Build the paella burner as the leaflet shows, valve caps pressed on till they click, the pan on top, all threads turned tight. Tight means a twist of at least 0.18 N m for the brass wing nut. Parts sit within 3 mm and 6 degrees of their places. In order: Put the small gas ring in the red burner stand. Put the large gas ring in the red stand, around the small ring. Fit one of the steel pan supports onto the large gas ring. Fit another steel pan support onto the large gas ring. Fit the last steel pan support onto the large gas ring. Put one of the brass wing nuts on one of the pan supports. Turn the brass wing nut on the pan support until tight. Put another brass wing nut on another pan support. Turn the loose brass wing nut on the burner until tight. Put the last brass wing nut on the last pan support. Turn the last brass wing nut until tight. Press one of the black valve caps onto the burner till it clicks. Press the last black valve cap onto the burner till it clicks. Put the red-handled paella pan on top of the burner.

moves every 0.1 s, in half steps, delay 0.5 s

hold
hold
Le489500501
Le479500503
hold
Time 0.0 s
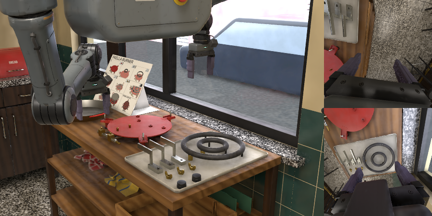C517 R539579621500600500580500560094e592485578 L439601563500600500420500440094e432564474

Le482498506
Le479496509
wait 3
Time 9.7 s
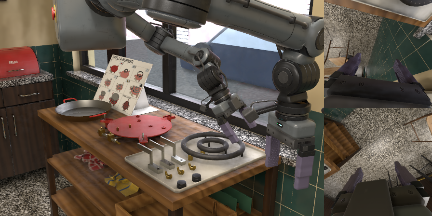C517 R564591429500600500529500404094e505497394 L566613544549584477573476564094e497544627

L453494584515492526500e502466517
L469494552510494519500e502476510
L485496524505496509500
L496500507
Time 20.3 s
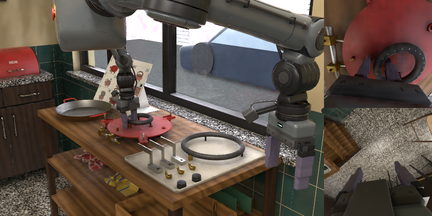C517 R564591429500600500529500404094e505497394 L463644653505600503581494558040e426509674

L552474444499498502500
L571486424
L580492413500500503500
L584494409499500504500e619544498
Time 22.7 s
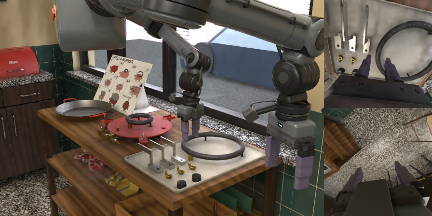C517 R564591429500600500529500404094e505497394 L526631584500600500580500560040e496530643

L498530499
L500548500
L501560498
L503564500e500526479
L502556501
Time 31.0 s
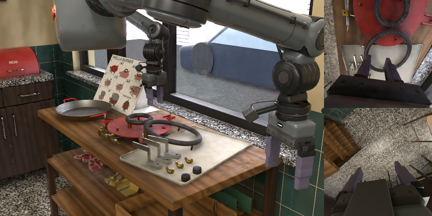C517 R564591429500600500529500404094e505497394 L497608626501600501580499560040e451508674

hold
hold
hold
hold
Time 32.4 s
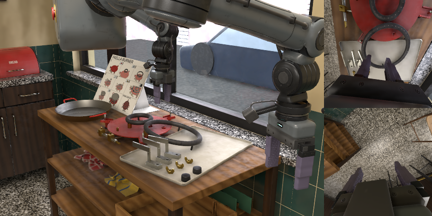C517 R564591429500600500529500404094e505497394 L499609625497600499584503554040e455510673

L493506502500506503500
L497502500
hold
hold
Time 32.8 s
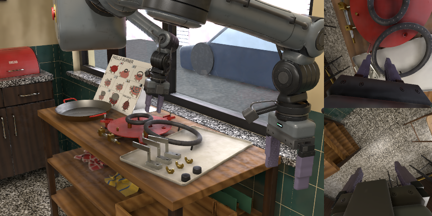C517 R564591429500600500529500404094e505497394 L489619624481598497594519527040e458514671

hold
hold
hold
hold
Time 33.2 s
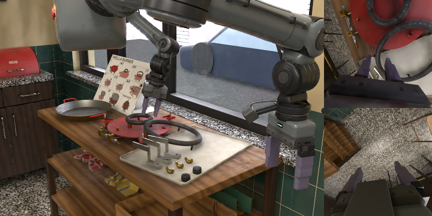C517 R564591429500600500529500404094e505497394 L486621624477597498595523521040e460515671

hold
L500504500
L497512500
L493530499e505508497
L488546498e508516494
L488558498e506524492
L486564498
L488556498
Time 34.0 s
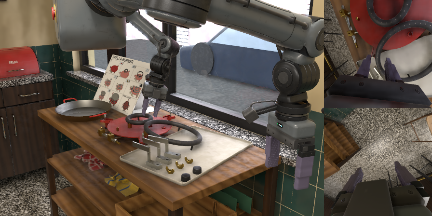C517 R564591429500600500529500404094e505497394 L486622624477597498595523521040e460516670

L491542498
L493530499
L494522501
L497514500
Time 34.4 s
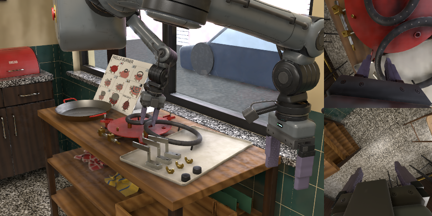C517 R564591429500600500529500404094e505497394 L484633623477597498595523521040e461519669

L500508500
hold
hold
L500500500500500500460
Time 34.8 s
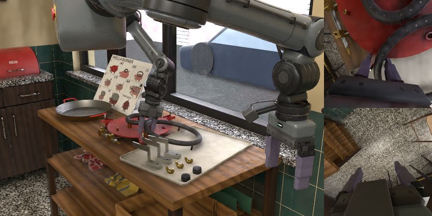C517 R564591429500600500529500404094e505497394 L481642623477597498595523521040e462524667

hold
hold
hold
hold
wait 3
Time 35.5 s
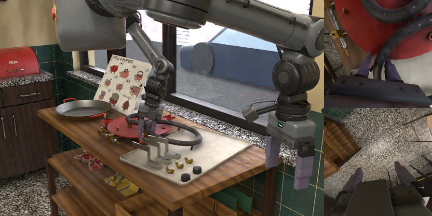C517 R564591429500600500529500404094e505497394 L481643623477597498595523521040e462525667

L497498500
L498498499500500497500
L500496500501500496500
L503494500501500493500
L504492501500500487500
L504490501500500484500
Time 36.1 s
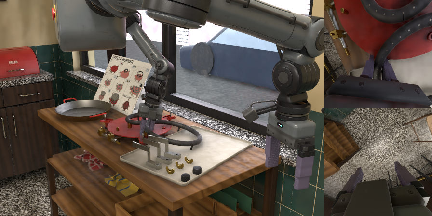C517 R564591429500600500529500404094e505497394 L481643623477597498595523521025e462525667

L504488501501500483500
L510486501504500480500
L509484502504500480500
L506482502502500478500
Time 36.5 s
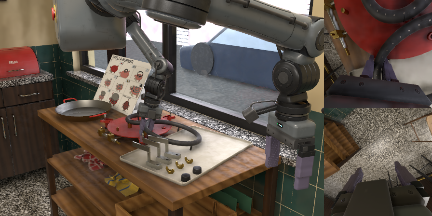C517 R564591429500600500529500404094e505497394 L481643623479598499596521521025e461525667

L506482502502500478500
L506484502503500481500
L507488501503500487500
L504492501502500488500
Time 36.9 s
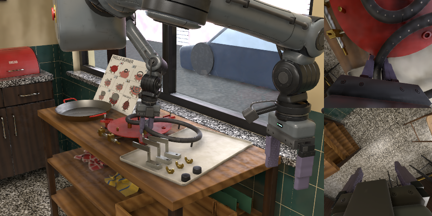C517 R564591429500600500529500404094e505497394 L482641623490600499597509521025e454522670

L503494500502500488500
hold
L503496500501500493500
L504496501
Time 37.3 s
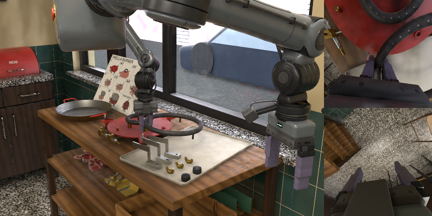C517 R564591429500600500529500404094e505497394 L483638623501600500598499520025e448520672

hold
L503494503502498494500
L504494501
L503496500501500493500
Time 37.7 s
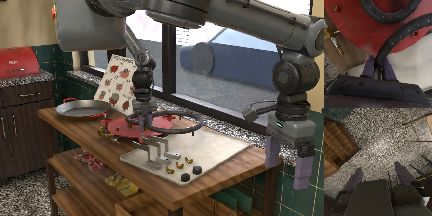C517 R564591429500600500529500404094e505497394 L483637623505600501598494520025e446519672

hold
hold
hold
hold
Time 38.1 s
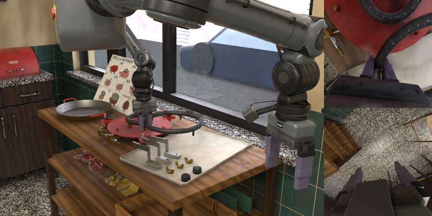C517 R564591429500600500529500404094e505497394 L483637623506600501598494521025e446519672

L504494501
L507494501
hold
L504496501
hold
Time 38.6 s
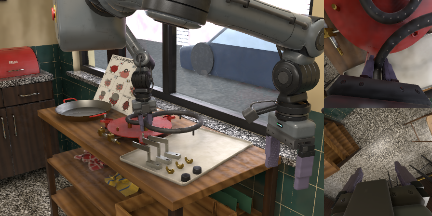C517 R564591429500600500529500404094e505497394 L483637623507600501598493521025e445519672

hold
hold
hold
L503494500
L503492500
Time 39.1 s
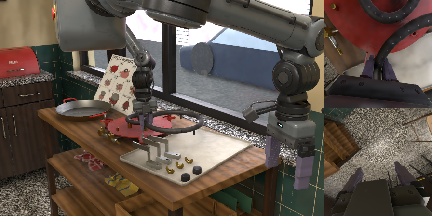C517 R564591429500600500529500404094e505497394 L484637623507600501598493521025e446519672

hold
L503492503
L502490501
L502488501
L497490503501498496500
L491490508501496496500
L477492515501490496500
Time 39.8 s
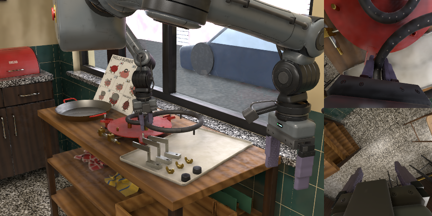C517 R564591429500600500529500404094e505497394 L484637623507600501598493521025e445519672

L462494523501486496500
L447496532501480496500
L439496538502476494500
L433496543501474496500
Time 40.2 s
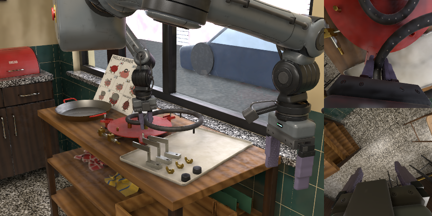C517 R564591429500600500529500404094e505497394 L483635624507600501597493522025e443518673

L432496544501474496500
L434498541502474494500
L439498538504476495500
L453500531503482497500
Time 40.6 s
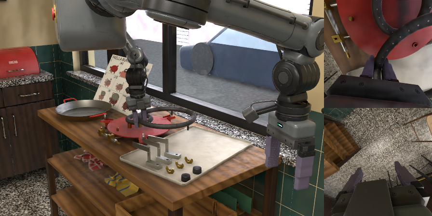C517 R564591429500600500529500404094e505497394 L475635628506600502595493532025e436515674

L467500524503486497500
L480502515
L491502508504496495500
L499502504
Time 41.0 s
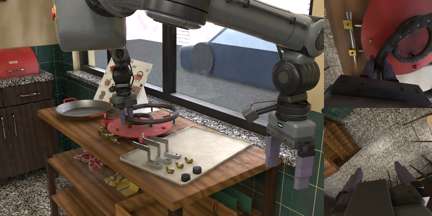C517 R564591429500600500529500404094e505497394 L458635638507600503585493553025e419505673

L500502503
L502502501
L503502503
L503500503
